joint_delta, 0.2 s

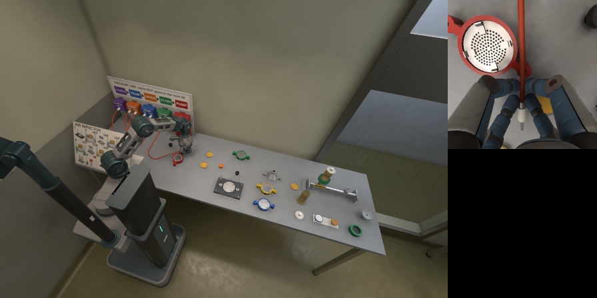R joints 79 45 45 77 -2 61 -18, -152 -553 34, 4 3 -100, -23 -97 -4, 15, tips 0 -17 159, 17 0 159, 0 18 159, -19 0 158. Torso joints 593. Base. Camera -640 341 1183, 14 -65 -75, -96 -28 6

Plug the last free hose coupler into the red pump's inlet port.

R500500494499500506500485t500520488i470500482m500472483r529500484 B500500500
